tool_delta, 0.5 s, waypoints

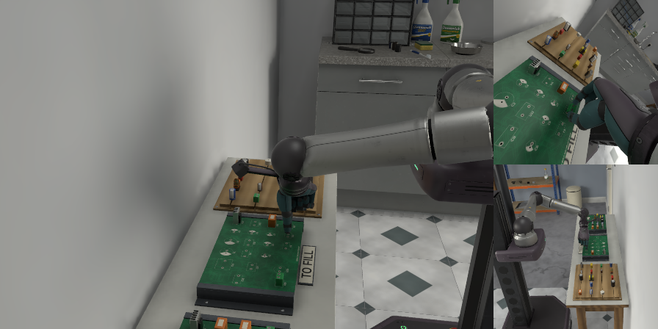R 88 545 947, 2 100 4, 16 -4 99, 7, tips 16 31 124, 16 61 125, 6 45 63, -10 43 56, -22 42 51. Base. Camera 586, 0 39 92, 100 1 0

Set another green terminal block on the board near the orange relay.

R501499508501500500493t502514495i503486495m500500500r500499500l500500501
